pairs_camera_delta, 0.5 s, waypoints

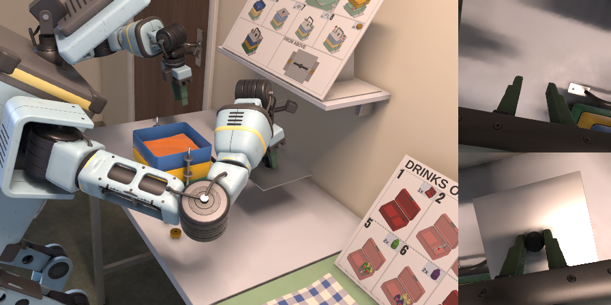R 103 20 1150, 23 73 64, 56 44 -70, 27. L -156 -173 1453, 7 82 57, 56 44 -70, 36. Base. Camera 711, 9 -87 -48

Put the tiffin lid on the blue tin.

R: position x=-132 y=-91 z=-1 rotation rx=+0.3 ry=+0.8 rz=+0.4 grip=-27 | L: position x=+0 y=+0 z=+0 | base forward=+0 left=+0 turn_left=+0.0
